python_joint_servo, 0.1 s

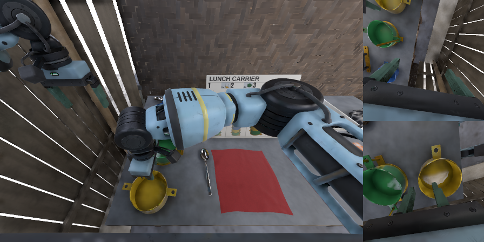R joints 119 -3 -95 99 91 -85 15, 363 98 904, 0 0 -100, -100 6 0, 41. L joints 138 53 -93 98 -75 101 -134, 503 301 1070, 0 -1 -100, 0 100 -1, 110. Torso joints 400. Base. Head 0 46. Camera 197 0 1306, 70 0 -72, 0 -100 0
right.servo_j([2.085, -0.044, -1.659, 1.733, 1.595, -1.475, 0.265])
right.gripper.move(0.041)
left.servo_j([2.407, 0.929, -1.617, 1.717, -1.314, 1.764, -2.332])
left.gripper.move(0.110)
torso.move(0.400)
base.move(0.000, 0.000, 0.000)
head.move(0.001, 0.799)

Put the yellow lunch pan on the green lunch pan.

right.servo_j([2.080, -0.075, -1.651, 1.796, 1.586, -1.483, 0.372])
